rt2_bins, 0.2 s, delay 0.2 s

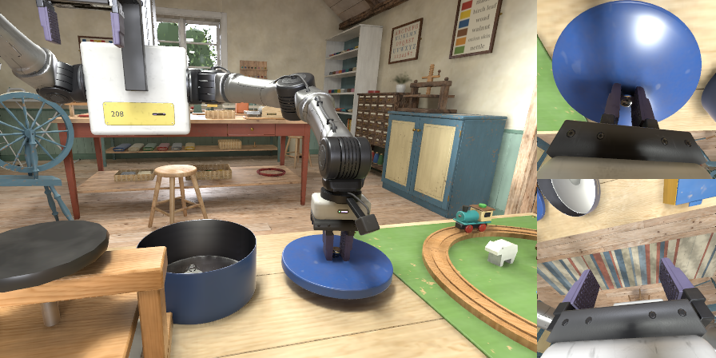R 490 -11 420, 0 0 -100, 0 -100 0, 94. L 668 415 54, 0 1 -100, -24 -97 -1, 20. Camera 1128 174 320, -94 22 -26, 23 97 2

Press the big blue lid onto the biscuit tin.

0 128 128 128 128 128 128 0 126 103 151 128 128 128 254
